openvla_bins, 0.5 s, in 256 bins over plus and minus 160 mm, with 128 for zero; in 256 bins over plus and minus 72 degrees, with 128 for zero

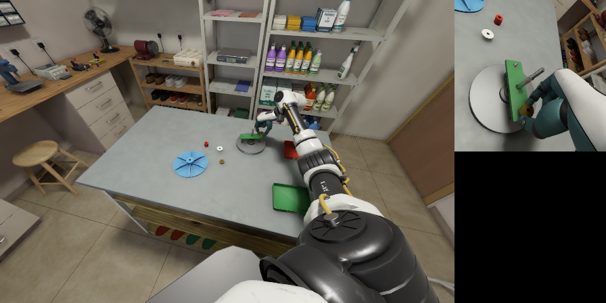R 177 -97 834, -1 69 72, -85 -39 36, 8, tips 15 31 125, 15 63 125, 7 45 62, -10 43 56, -22 41 51. Base. Head -33 45. Camera 1460, 1 -69 -73

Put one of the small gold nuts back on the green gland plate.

128 129 130 128 151 152 0 128 129 127 128 127 128 128 128 128 128 128 128 128 128 128 128 128 128 128 128
